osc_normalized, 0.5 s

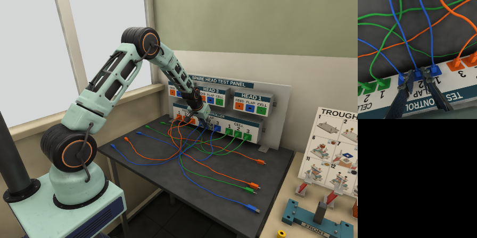R 730 -9 77, 57 1 -82, 0 100 1, 23. Base. Camera -134 -508 570, 71 57 -41, 62 -79 -3

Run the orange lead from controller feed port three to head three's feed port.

[-0.105, -0.031, 0.083, 0.001, -0.003, -0.108, 0.64, 0.000, 0.000, 0.000]
